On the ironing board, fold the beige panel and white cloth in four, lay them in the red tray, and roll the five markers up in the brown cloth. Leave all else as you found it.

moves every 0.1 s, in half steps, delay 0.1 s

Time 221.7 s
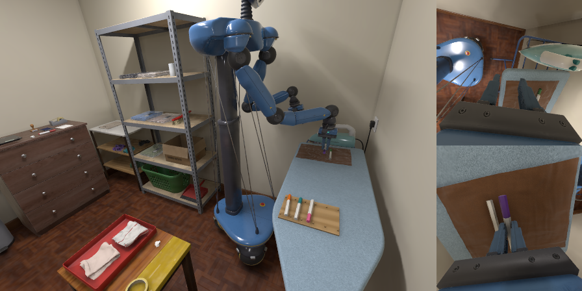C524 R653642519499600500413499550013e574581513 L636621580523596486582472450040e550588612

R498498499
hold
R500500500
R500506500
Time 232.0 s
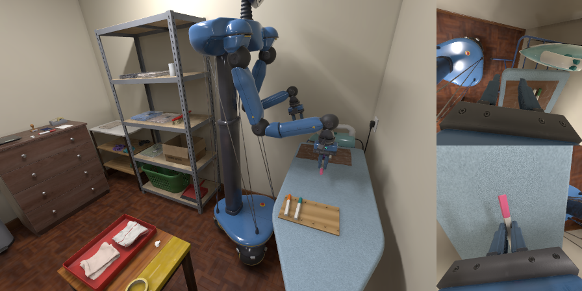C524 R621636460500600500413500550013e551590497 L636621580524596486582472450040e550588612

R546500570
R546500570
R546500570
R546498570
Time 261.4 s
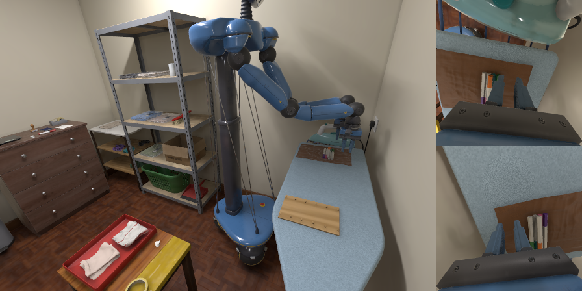C524 R667633488499600501414499550023e589569500 L682633527500600500587501450024e618583574

R511502490 L533504479
R504500495 L515502491500500500500
hold
hold
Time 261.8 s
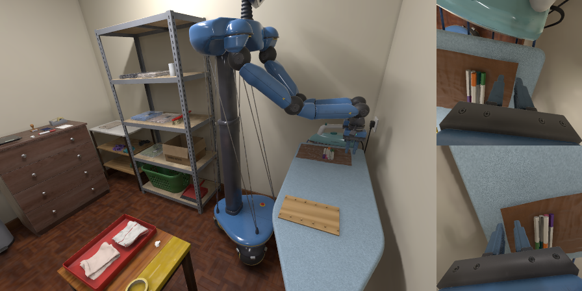C524 R669634486498600502414498550023e592565498 L690634522498600501587503450024e627576569

L498498499
R500502500
R501512498e504506500 L500510500e500510500
R501526498e503524499 L500526500e500526500
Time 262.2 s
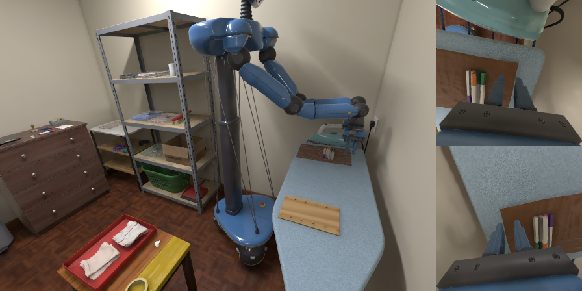C524 R669634486499600501414498550023e592565499 L690634522498600501587502450024e626576569

R500536500e502536501 L500538500e500538500
R499536502e502540501 L500536500e500540500
R500526500e502530501 L500526500e500532500
R500510500e502514501 Le500516500
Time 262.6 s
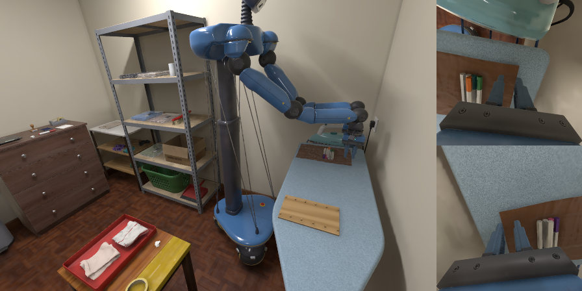C524 R669641486498600501414498550023e592572498 L690641522498600501587502450024e626583569

R500498500500500500500
hold
hold
hold
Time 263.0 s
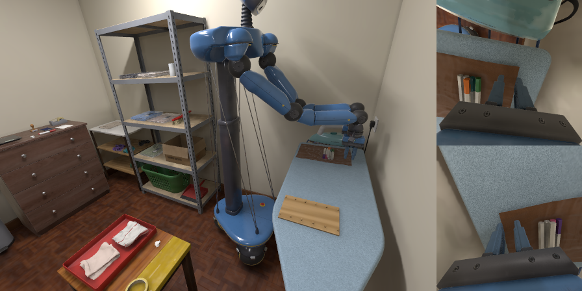C524 R669643486498600501414498550023e592574498 L690642522498600501587502450024e626585569

R500506500 L500506500
R500512500 L500512500
R500516500 L497516501
R497520501 L497520501
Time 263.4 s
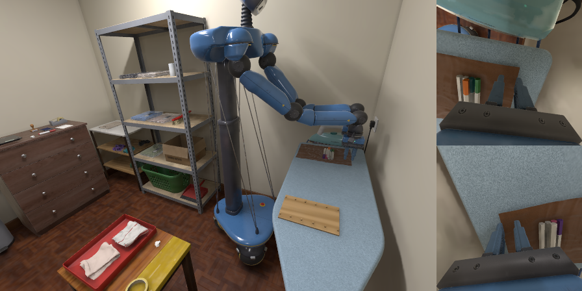C524 R669644486498600501414498550023e592573498 L690644522498600501587502450024e626585569

R497522501 L498522499
R499522502 L500520500
R500516500 L500516500
R500510500 L500512500
